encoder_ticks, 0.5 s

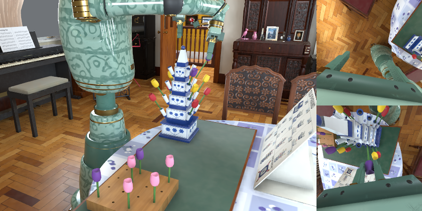R joints 96 1 -98 57 141 -128 99, 507 -49 365, -14 -26 -95, -6 97 -25, 24. L joints 97 76 -83 125 -125 122 -172, 346 341 422, 0 0 -100, 1 -100 0, 110. Torso joints 441. Base. Camera 469 -1248 568, -14 93 -34, 99 16 1
3142,2056,935,2697,3652,589,3175,24,3156,2917,1105,3475,630,3440,90,110,441,0,0,2048

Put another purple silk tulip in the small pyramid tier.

3111,2093,953,2761,3609,604,3198,20,3156,2916,1105,3475,629,3440,91,110,442,0,0,2048
